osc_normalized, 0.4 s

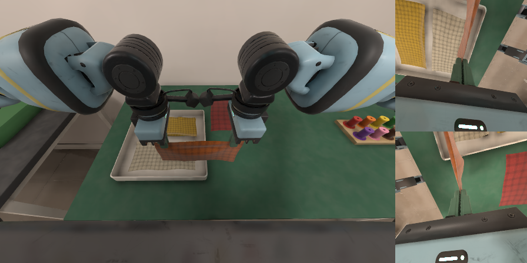R 399 -98 179, 0 0 -100, 100 3 0, 2. L 396 93 176, 0 0 -100, -100 -2 0, 2. Base. Head 0 52. Camera 196 1 481, 62 0 -79, 0 -100 0

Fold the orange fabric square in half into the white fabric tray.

[0.000, 0.000, 0.000, 0.000, 0.000, 0.000, 0.96, 0.000, 0.000, 0.000, 0.000, 0.000, 0.000, 0.95, 0.013, 0.390, 0.000, 0.000, 0.000]
